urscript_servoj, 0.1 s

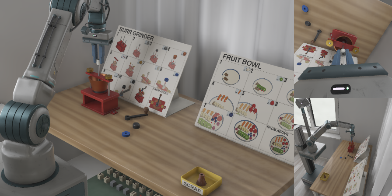R joints -23 43 14 66 -10 72 13, 598 324 208, 0 0 -100, -40 91 0, 16. Torso joints 495. Camera -546 -1069 858, 65 64 -41, 70 -71 1
servoj([-0.4048, 0.7437, 0.2528, 1.1509, -0.1780, 1.2648, 0.2296])
rq_move(219)
set_torso([0.495])

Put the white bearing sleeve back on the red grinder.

servoj([-0.4052, 0.7497, 0.2515, 1.1612, -0.1790, 1.2483, 0.2309])
rq_move(241)
